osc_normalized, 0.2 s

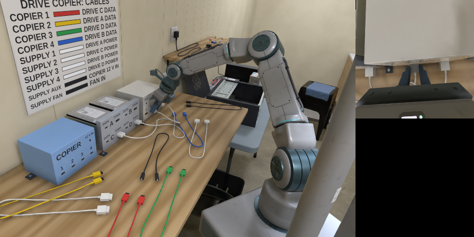R 699 131 40, 37 26 -89, 58 -82 0, 22. Base. Camera -248 565 548, 76 -45 -47, -48 -88 6

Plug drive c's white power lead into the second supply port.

[-0.004, -0.010, -0.001, 0.000, 0.000, 0.000, 1.00, 0.002, 0.000, 0.002]
